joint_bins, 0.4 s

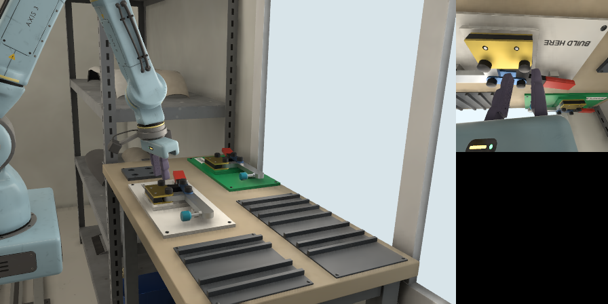R joints -3 20 5 138 -5 15 -11, 416 47 64, 15 4 -99, -26 96 0, 28. Torso joints 529. Base. Camera 160 -897 352, 41 88 -24, 91 -42 3

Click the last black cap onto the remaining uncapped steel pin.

145 86 135 124 124 182 97 253 128 128 128 128
